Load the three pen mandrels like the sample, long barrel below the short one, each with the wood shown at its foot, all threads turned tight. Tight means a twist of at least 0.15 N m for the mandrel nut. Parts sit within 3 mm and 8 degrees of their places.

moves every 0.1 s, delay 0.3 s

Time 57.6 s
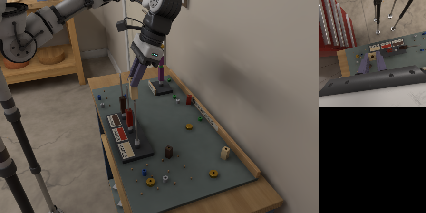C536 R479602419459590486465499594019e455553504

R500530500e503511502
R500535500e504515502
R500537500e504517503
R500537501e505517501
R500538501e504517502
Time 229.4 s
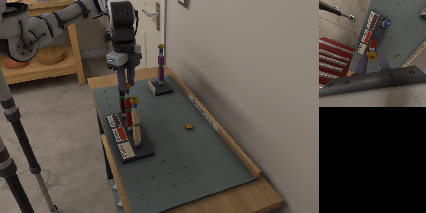C536 R472617439499600500544501590032e443570524

R500500499500444500500e493476498
R500500500500444500500
R500500500500444500500e493482499
R500500500500444500500e498496500
R500500500500443500500
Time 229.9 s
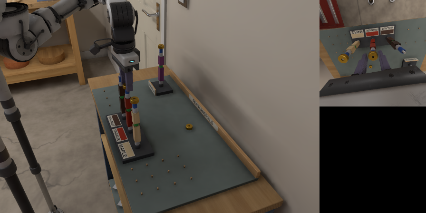C536 R473617439499600500445499583032e440559523

R500500500500443500500e500501501
R500500500500444500500e500501501
R500500500499444500500e501505501
R500500500500444500500e499499501
R500500500500444500500e501504501
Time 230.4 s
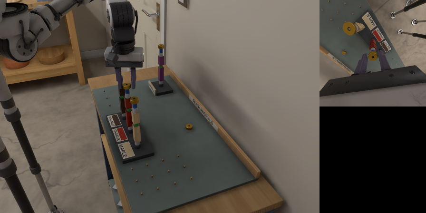C536 R472617439499600500400499494032e438554522

R500500500500444500500e500499499
R500500500500444500500e500500500
R500500500500444500500e500499500
R500500500500444500500e501502500
R500500500500443500500e500501500
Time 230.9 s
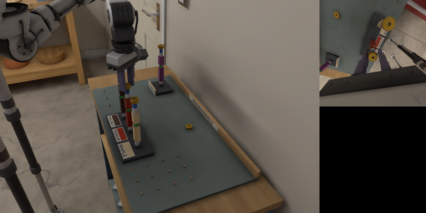C536 R473617439499600500464500407032e438555522

R500500500500443500500e499497499
R500500500500444500500e500499500
R500500500500444500500e500499500
R500500500500444500500e501503500
R500500500500447500500
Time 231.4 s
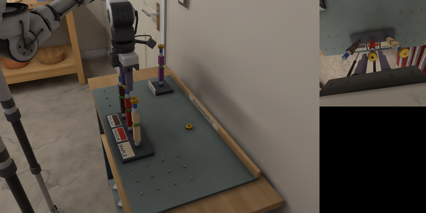C536 R473617439499600500563501422032e438555523

R500500500500467500500e498494499
R499500500500488500500
R500500500
hold
R500500500500500500468
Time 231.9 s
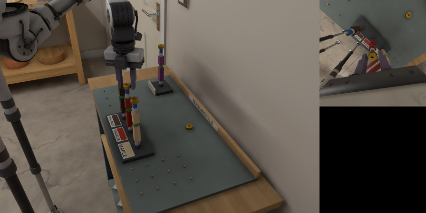C536 R472617439499600500598501482032e438553522

hold
hold
hold
hold
hold
R501500500500504500500
